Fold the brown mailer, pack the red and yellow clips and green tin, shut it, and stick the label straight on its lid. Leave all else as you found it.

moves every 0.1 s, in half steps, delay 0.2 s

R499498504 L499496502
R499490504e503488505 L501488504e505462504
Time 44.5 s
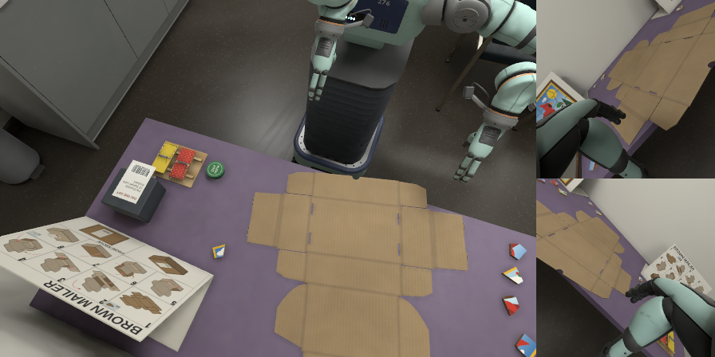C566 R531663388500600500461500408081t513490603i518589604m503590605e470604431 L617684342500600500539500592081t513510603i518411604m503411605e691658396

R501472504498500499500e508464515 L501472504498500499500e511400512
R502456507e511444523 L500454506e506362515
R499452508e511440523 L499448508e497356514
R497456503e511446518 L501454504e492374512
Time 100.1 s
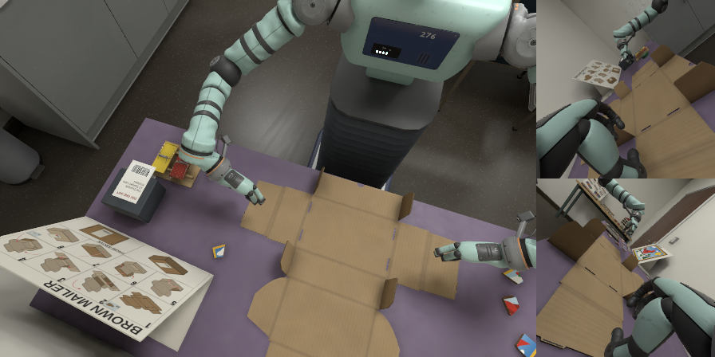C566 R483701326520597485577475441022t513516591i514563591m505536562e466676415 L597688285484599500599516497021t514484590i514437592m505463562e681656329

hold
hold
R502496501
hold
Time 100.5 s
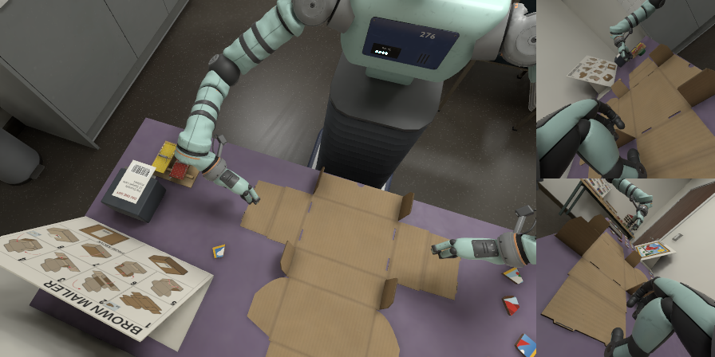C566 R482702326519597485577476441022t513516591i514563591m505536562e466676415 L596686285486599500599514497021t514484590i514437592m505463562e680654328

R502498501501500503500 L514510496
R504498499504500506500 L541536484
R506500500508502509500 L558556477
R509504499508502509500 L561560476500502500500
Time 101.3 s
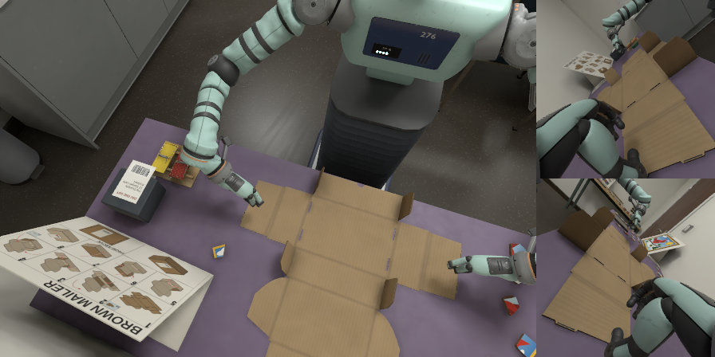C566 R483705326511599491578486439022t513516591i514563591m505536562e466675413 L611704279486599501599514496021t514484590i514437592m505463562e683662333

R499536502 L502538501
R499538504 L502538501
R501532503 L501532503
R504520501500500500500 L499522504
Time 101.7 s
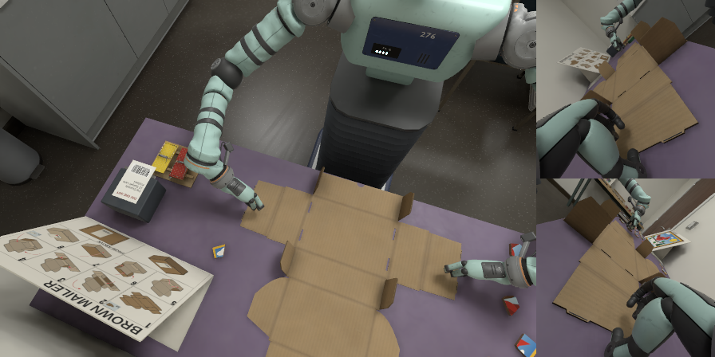C566 R483713326511599491578486439022t513516591i514563591m505536562e468678413 L612713278486599500599514496021t514484590i514437592m505463562e682667335

R511510499 L490510505
R523502493 L477502511
R524500491 L475500511t500501501
R515500494 L483500507
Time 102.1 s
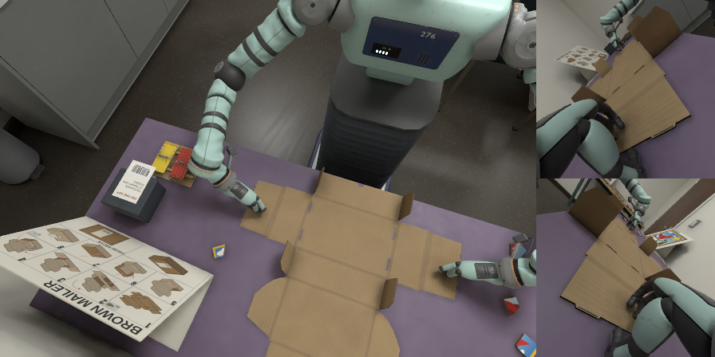C566 R484716325511599492578486439022t513516590i514563591m505536562e469680413 L611716279486599500599514496021t513484590i514437592m505463562e681668335

hold
Rt502504499 Lt503497500
Lt503496499
Rt503505498 Lt504495499
Rt503506498 Lt504494499
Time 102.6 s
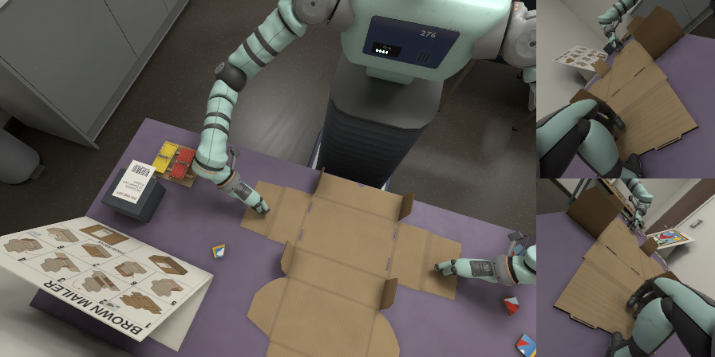C566 R486716325510599492578487439025t512512591i514563591m505536562e470680412 L609716280487599500599513496025t512488591i514437592m505463562e680668334

R507498498497500497500t503507498 L492500504501500504500t504493499
R507492498496500492500t503508498 L492492504501500509500t504492499
R506486500494500492500 L492486504501500511500
R508482501492502491500t504509497 L494482504501500511500t504490497
R510478501492502491500t504510496 L494478506501498511500
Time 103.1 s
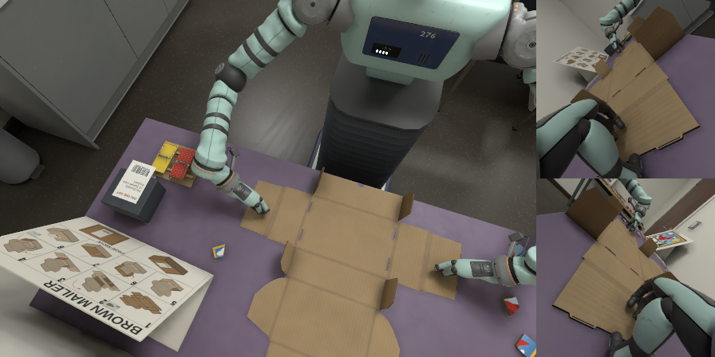C566 R486715324513599490578484440025t513512592i514563591m505536562e470681412 L609715279484599500599516496026t512489592i514437592m505463562e680669335

R510476501492500491500 L491476508500498513500t505489496
R513474498493500489500t504511496 L489474509502500513500t505488495
R516474497492502487500t505511495 L484474509501500515500
R516478497493502489500 L482478509502500513500
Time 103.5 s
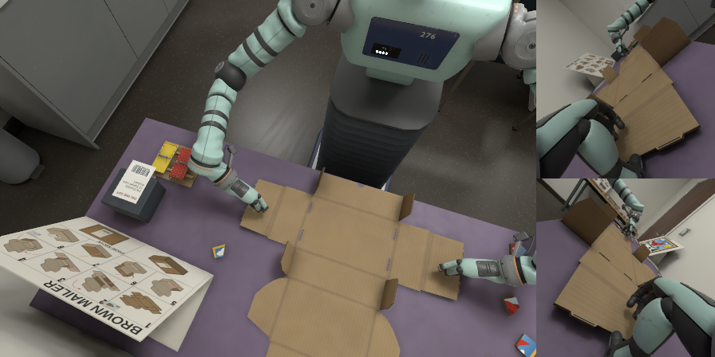C566 R486712324517597486577477440025t513513591i514563591m505536562e469681414 L609712279477597500597523496026t512489592i514437592m505463562e681669336

R514492496 Lt506490496
hold
Rt505506499 L485506506501498503500
Rt504505500 Lt505493499
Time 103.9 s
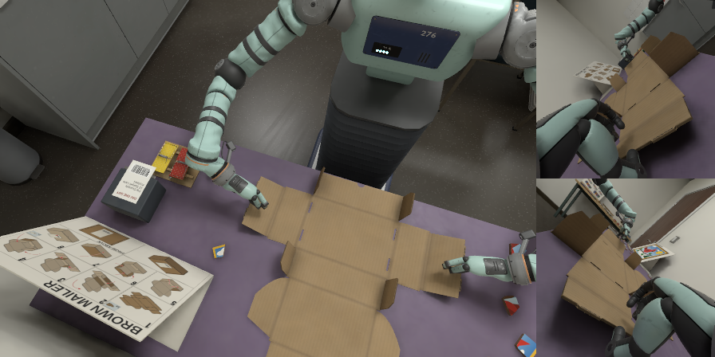C566 R487706324523596482575471441020t514518588i514563591m505536562e469680414 L608707280471596500596529495021t513484589i514437592m505463562e682669336

Rt504504500 Lt505494500
Rt503504501
Rt503504501 Lt504494500
Rt503504501 Lt504494500
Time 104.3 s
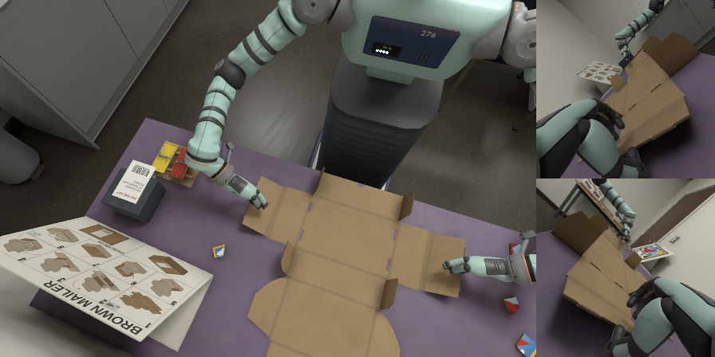C566 R487706324523596482575471441019t514518588i514563591m505536562e469680414 L608706280471596500596529496020t514483589i514437592m505463562e682669336

Rt503504501 Lt504494500
R512502496499500497500 L485504508t504494501
R518490496496500494500t503505501 L480490510502498507500
R523478493494502492500 L473478512501498511500t504492500
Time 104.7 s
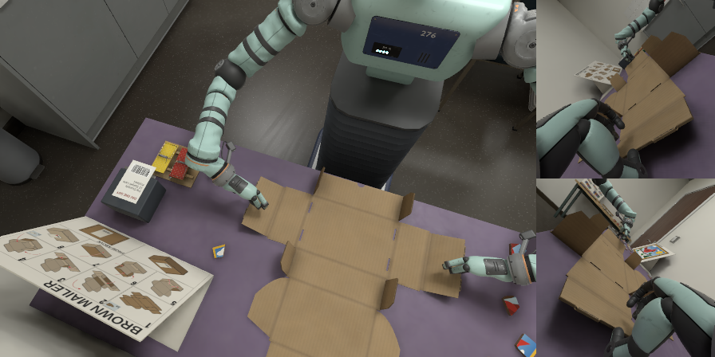C566 R487707324523596482575471441022t514515590i514563591m505536562e469680414 L608707280471596501596529496022t514485590i514437592m505463562e682669336

R528476492494502492500t503507501 L470476513501500511500
R528480492494500492500 L470482513501500511500
R523490493494500492500 L475490511
R515494494t504507501 L484496509t504493501
